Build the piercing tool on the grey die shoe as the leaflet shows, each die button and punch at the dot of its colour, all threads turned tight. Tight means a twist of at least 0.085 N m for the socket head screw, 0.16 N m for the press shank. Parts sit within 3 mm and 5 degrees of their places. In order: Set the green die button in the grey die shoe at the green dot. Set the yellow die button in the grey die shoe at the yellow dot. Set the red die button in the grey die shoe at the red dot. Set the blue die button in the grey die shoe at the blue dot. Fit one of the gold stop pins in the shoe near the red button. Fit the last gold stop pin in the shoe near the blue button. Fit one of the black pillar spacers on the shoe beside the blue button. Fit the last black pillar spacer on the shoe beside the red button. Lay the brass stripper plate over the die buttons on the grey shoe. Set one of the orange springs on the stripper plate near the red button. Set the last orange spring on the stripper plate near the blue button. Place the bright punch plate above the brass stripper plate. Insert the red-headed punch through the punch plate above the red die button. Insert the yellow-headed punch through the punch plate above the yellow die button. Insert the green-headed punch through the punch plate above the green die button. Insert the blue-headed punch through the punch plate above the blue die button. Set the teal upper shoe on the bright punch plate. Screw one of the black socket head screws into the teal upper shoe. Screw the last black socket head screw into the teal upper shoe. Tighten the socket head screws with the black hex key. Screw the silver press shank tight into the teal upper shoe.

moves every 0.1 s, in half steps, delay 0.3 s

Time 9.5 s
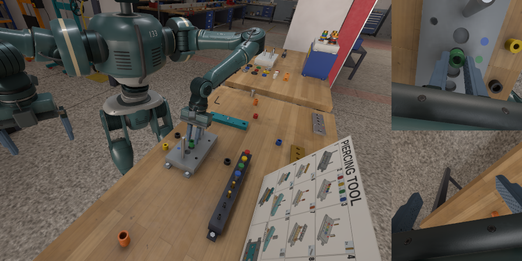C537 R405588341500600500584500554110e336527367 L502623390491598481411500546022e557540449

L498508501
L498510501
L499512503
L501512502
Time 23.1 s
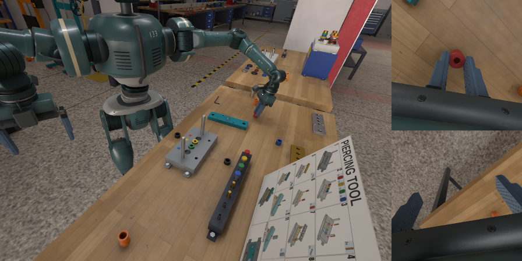C537 R405588341500600500584500554110e336527367 L588631464479598499497500600023e553552519

L450476450500536500500
L445484444500536500500
L442488438498536501500
L441490437499536503500
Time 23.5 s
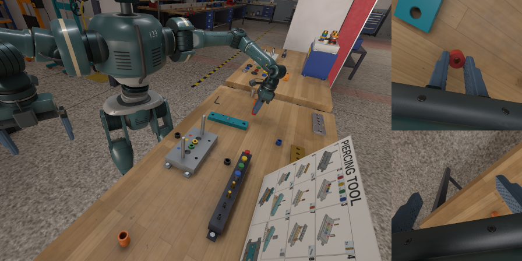C537 R405588341500600500584500554110e336527367 L580623456480598504518500598023e554551518

L438492436501536502500
L438494436500536500500e521486441
L437496434498536501500e520482432
L436498432498536501500
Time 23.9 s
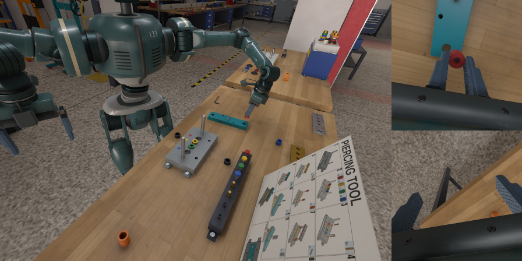C537 R405588341500600500584500554110e336527367 L567621443481598509544500590023e558549510

L434498433500536500500
L433500434500536500500
L436500437500534500500
L435500439498536501500
